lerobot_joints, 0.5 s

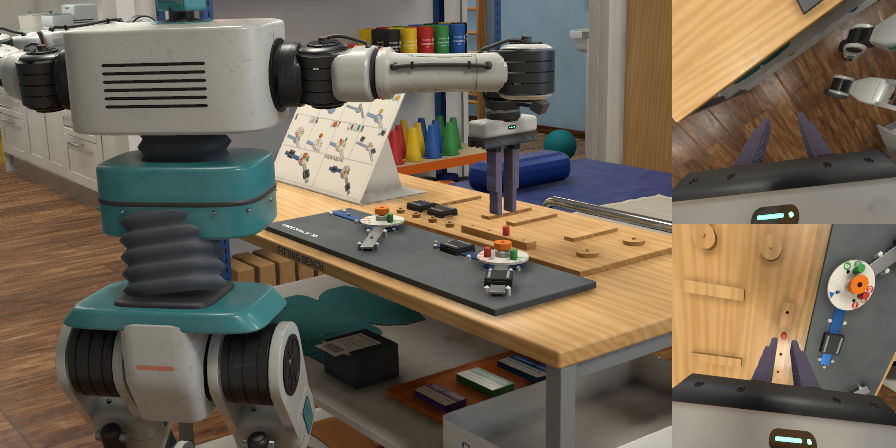R joints 96 93 -100 107 -91 86 -32, 351 -498 82, 0 0 -100, -72 70 0, 24. L joints 96 50 -88 104 95 -96 -15, 455 237 162, 0 0 -100, -93 -36 0, 50. Torso joints 340. Base. Camera -1529 -617 522, 94 22 -24, 22 -98 -4
{"right_j1.pos": 96.1, "right_j2.pos": 92.7, "right_j3.pos": -100.3, "right_j4.pos": 106.7, "right_j5.pos": -91.4, "right_j6.pos": 85.9, "right_j7.pos": -31.8, "right_grip.pos": 19, "left_j1.pos": 96.1, "left_j2.pos": 50.0, "left_j3.pos": -87.7, "left_j4.pos": 103.5, "left_j5.pos": 95.5, "left_j6.pos": -95.9, "left_j7.pos": -15.0, "left_grip.pos": 39, "t1.pos": 340.0, "forward.pos": 0.0, "left.pos": 0.0, "turn_left.pos": 0.0}

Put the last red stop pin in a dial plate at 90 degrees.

{"right_j1.pos": 95.1, "right_j2.pos": 92.9, "right_j3.pos": -100.9, "right_j4.pos": 106.3, "right_j5.pos": -92.0, "right_j6.pos": 84.5, "right_j7.pos": -32.3, "right_grip.pos": 19, "left_j1.pos": 96.1, "left_j2.pos": 50.0, "left_j3.pos": -87.7, "left_j4.pos": 103.5, "left_j5.pos": 95.5, "left_j6.pos": -95.9, "left_j7.pos": -15.0, "left_grip.pos": 39, "t1.pos": 340.0, "forward.pos": 0.0, "left.pos": 0.0, "turn_left.pos": 0.0}
